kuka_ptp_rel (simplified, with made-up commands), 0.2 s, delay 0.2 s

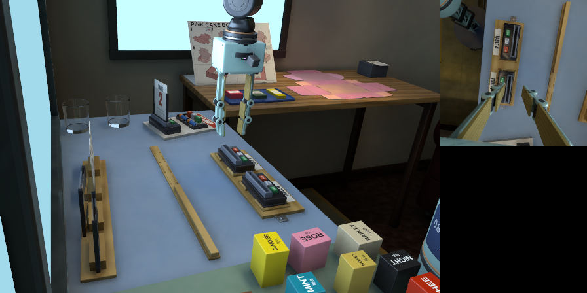R joints 23 32 114 0 33 -131, 665 -263 1011, 1 0 -100, 95 32 1, 51. Torso joints 163. Base. Camera 771 753 1402, -7 -91 -41, -100 5 7

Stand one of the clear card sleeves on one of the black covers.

PTP_REL {A1 -4.27, A2 1.13, A3 -2.81, A4 0.29, A5 1.63, A6 4.67}
GRIP(18.4)
